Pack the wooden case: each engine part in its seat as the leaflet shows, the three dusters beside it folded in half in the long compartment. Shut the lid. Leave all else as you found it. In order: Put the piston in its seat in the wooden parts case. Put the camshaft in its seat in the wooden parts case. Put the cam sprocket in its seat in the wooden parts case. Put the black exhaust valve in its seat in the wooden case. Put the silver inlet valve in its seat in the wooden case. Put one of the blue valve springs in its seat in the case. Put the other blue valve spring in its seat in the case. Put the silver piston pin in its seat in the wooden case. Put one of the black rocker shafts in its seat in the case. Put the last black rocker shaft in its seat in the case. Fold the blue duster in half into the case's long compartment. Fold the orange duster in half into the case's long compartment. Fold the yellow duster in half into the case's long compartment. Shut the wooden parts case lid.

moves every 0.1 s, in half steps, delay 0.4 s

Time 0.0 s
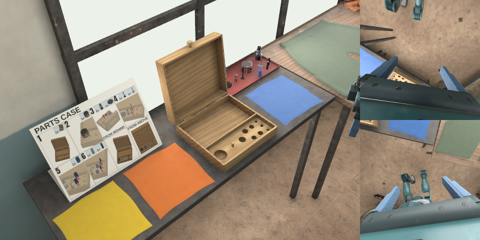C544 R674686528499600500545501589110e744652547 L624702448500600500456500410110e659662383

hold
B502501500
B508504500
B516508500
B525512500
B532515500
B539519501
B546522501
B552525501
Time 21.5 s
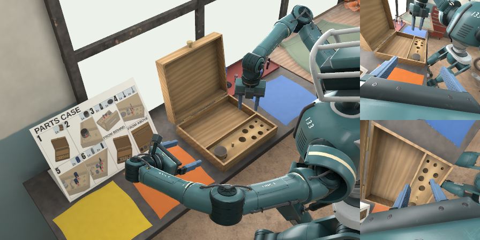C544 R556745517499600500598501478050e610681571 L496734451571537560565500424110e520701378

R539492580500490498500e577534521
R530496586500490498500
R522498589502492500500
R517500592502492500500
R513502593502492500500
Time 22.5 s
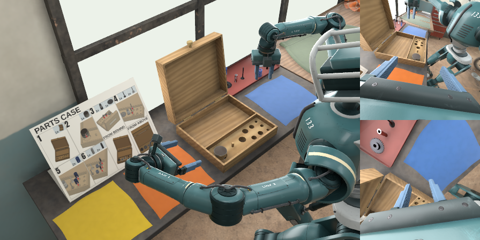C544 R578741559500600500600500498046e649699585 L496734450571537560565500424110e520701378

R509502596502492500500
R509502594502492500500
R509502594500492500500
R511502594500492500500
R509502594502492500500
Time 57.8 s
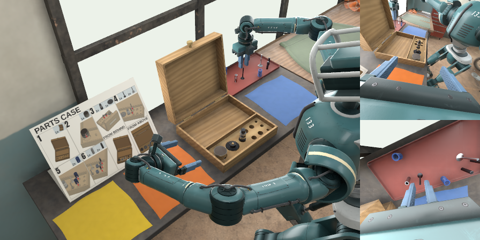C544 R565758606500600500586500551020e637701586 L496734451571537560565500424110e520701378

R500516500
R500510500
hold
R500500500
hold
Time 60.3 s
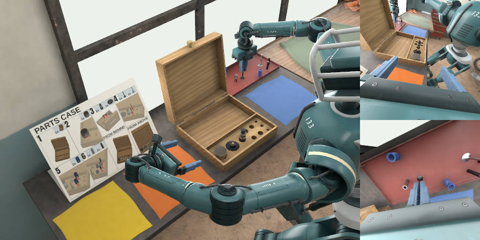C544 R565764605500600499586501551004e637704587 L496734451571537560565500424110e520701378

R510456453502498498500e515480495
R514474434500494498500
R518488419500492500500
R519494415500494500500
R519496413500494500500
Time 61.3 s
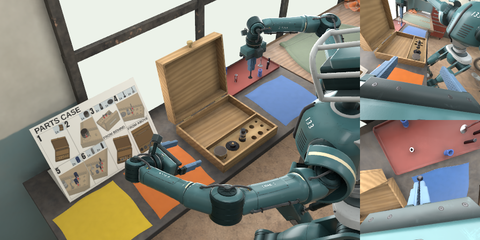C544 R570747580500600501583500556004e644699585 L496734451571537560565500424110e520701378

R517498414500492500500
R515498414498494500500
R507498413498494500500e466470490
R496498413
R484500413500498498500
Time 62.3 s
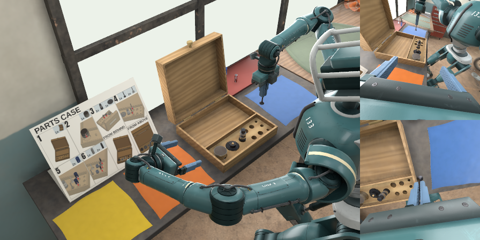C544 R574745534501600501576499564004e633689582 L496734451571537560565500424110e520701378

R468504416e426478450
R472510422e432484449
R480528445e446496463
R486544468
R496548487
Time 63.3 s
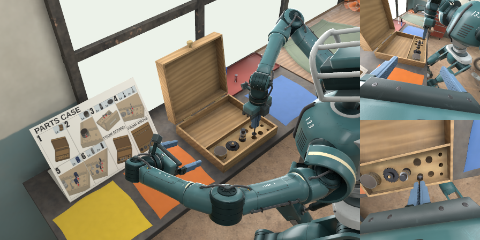C544 R562755501501600500577499564004e598680563 L496734451571537560565500424110e520701378

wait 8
R502502502
R502506502
R502506500
R502506500
R500504500
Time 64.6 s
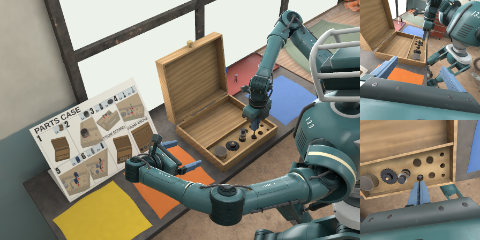C544 R562758501501600500576499564004e597681563 L496734451571537560565500424110e520701378

R500504500
R500506500
R500508500
R500508500
R500506500
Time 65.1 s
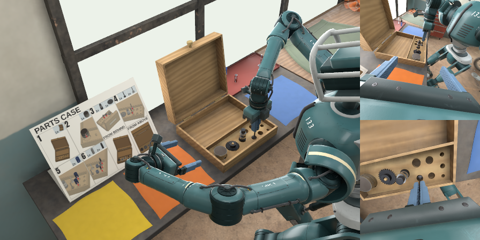C544 R562759501501600500576499564004e596682563 L496734450571537560565500424110e520701378

R500506500
R500508500
R500508500
R500506500
R500506500
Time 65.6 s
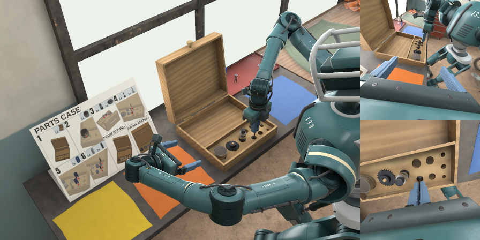C544 R562761501501600501576499564004e596683563 L496734451571537560565500424110e520701378

R500506500
R500506500
R500504500
R500504500
R500504500
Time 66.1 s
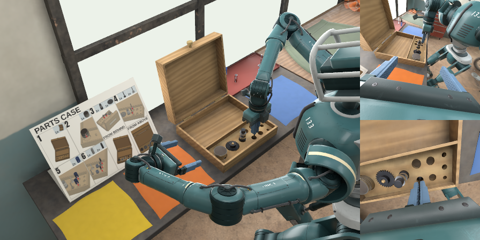C544 R562763501501600500577499564004e595684563 L496734451571537560565500424110e520701378

R500504500
R500500500
hold
hold
hold
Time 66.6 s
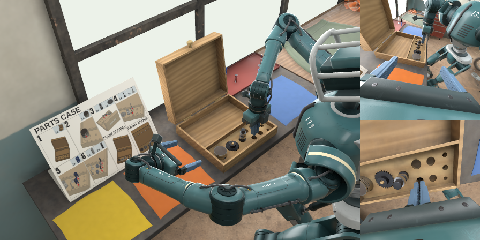C544 R562764501501600501576499564004e595684563 L496734451571537560565500424110e520701378

hold
hold
R500500500500500500512
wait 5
R500490500
R500478500
R500456500
R503440504
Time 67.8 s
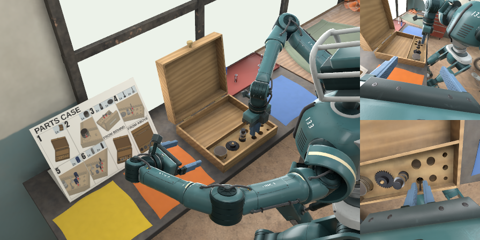C544 R562764501501600501576499564016e595684563 L496734451571537560565500424110e520701378

R510438521
R517450540500502500503
R528468564500504500500e571498544
R535484579500504500500e585510552
R538490587500504500500e591522555
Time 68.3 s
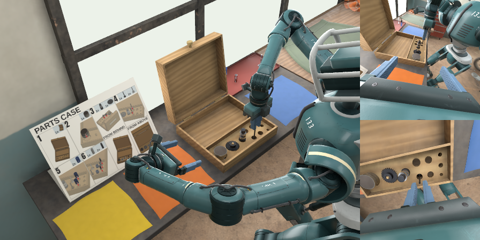C544 R563754502500600500576499565016e598681564 L496734450571537560565500424110e520701378

R539492589500504500500e592530548
R538492587500504500500e595534542
R540494588500504500500e596540533
R539494589502504500503
R537494589502506500500
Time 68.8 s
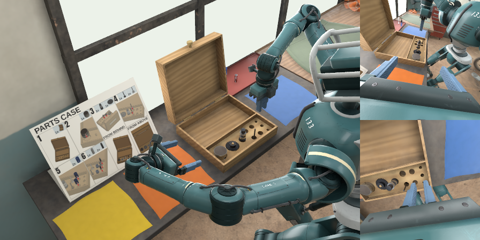C544 R570748518500600500578500562019e617682575 L496734451571537560565500424110e520701378

R531496592502508500500
R525496593502508500500
R517500594500510498500
R512502597500510498500
R508504598502512500500
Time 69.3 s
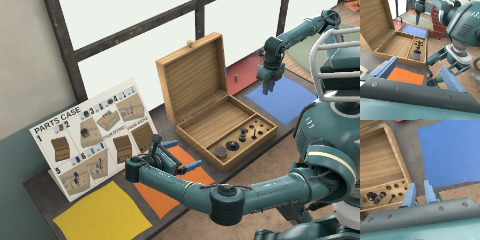C544 R581746543499600499581501558022e642693584 L496734450571537560565500424110e520701378

R506504599502512500500
R506504599502512500500e520510496
R506504599502512500500
R508502598502512500500
R507504596502512500500
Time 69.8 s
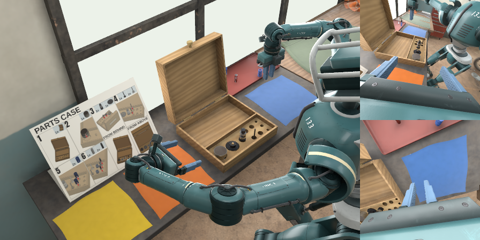C544 R586746568499600499586501551022e657705585 L496734451571537560565500424110e520701378

R506504599502512500500
R506504599502512500500
R505504597502512500500
R505504597502512502500
R506504599502512502500
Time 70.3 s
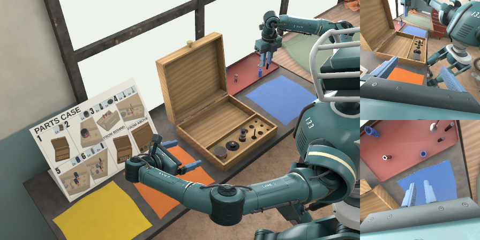C544 R588747594500600499591501541022e661707585 L496734451571537560565500424110e520701378

R507506594502512500500e468482504
R504516579502510500500
R501526561502506500500
R500538533502504500500
R498538513
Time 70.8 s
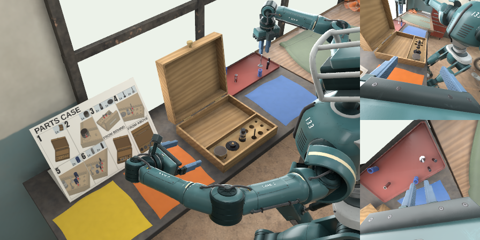C544 R590748619499600499595501531022e657707585 L496734451571537560565500424110e520701378

R500528502
R500514500
hold
hold
hold
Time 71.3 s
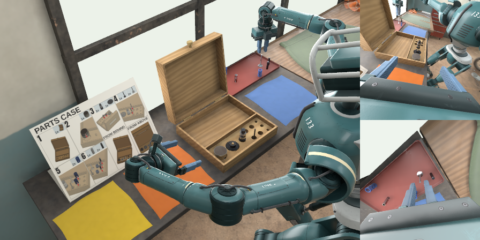C544 R591756630500600499596500527022e651706586 L496734451571537560565500424110e520701378

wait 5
R500504500
R500508500500500500497
R500514500
R500520498500500500496
R500526498
R500526500
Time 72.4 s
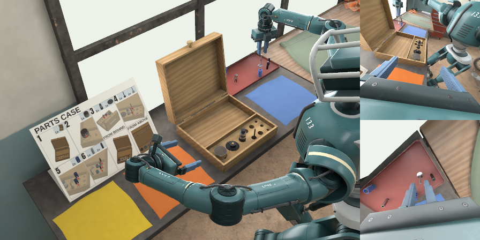C544 R591758630500600500596500527022e652706586 L496734451571537560565500424110e520701378

R500522500
R500516500
R500508500
R500504500
hold
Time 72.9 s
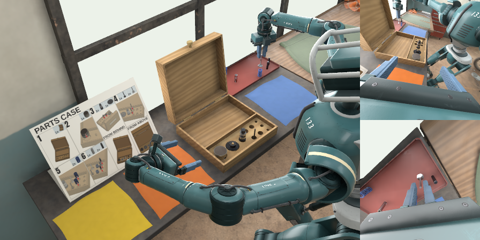C544 R591763630500600500596500527018e652708586 L496734451571537560565500424110e520701378

hold
hold
R500498502500500500482
hold
R498500500
hold
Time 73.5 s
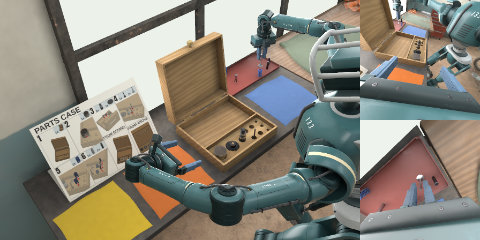C544 R591765630500600500596500527018e652708586 L496734451571537560565500424110e520701378

hold
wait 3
R500492500
R500478500
R500458500
R500442498
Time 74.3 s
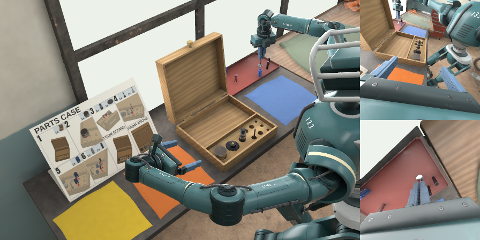C544 R591765630500600500596500527004e652708586 L496734450571537560565500424110e520701378

R498436488
R495438474500498500500
R493456452500492500500e517486495
R490474435500488500500e522494496
R488488421500486500500
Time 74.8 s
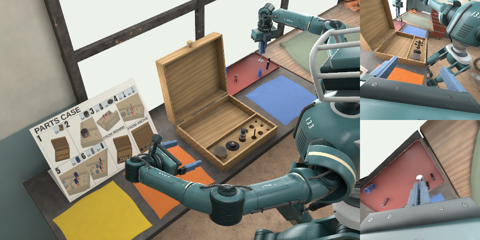C544 R591755630499600500596501527004e652707586 L496734451571537560565500424110e520701378

R488496415498486498500
R488498411498486500500
R488498411498486500500
R488498411498486500500
R488498411498486500500
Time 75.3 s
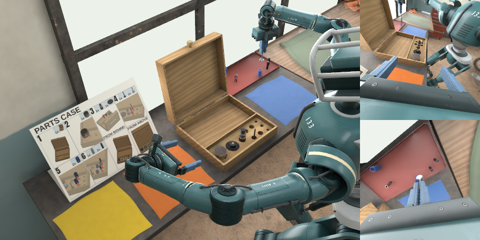C544 R588747614500600501594500535004e656705585 L496734451571537560565500424110e520701379

R488498411500486500500
R486498411500486498500
R486498411498486498500e484482501
R488498411498486500500e482476499
R488496411498486500500
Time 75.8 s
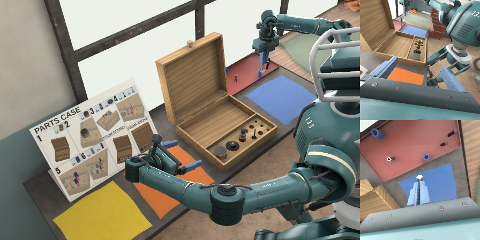C544 R585746591499600500588500547004e658706585 L496734451571537560565500424110e520701379

R486498411498486500500
R484498411498486500500
R484498413500488500500
R478498415500490500500e446462494
R471500418498492500500e437460489
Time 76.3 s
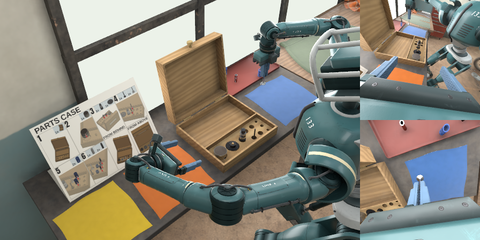C544 R581745567500600500582500558004e654702585 L496734451571537560565500424110e520701379

R463500419e428458485
R457502422e421460480
R455502423
R453502423
R453502423
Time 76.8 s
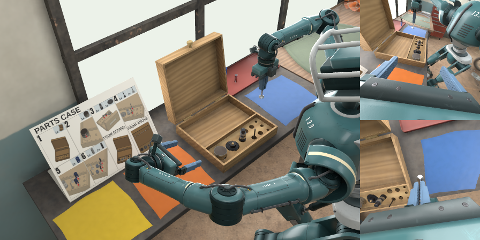C544 R576745547500600501576500565004e640693584 L496734451571537560565500424110e520701379

R453502423e421472457
R456504425
R459510430500500500500
R468526449
R480542471
